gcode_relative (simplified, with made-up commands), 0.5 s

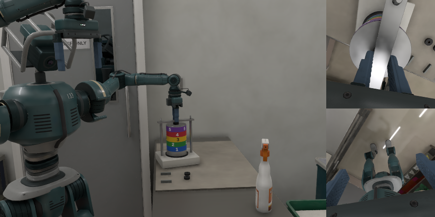R 408 -84 572, 0 0 -100, 0 -100 0, 110. L 160 658 248, 0 0 -100, 81 -59 0, 24. Base. Camera 1139 -602 601, -63 75 -18, 77 64 -3

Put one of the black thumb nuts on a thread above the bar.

T2 G91 G1 X0.0 Y0.0 Z0.0 A0.0 B0.0 C0.0 S37.1
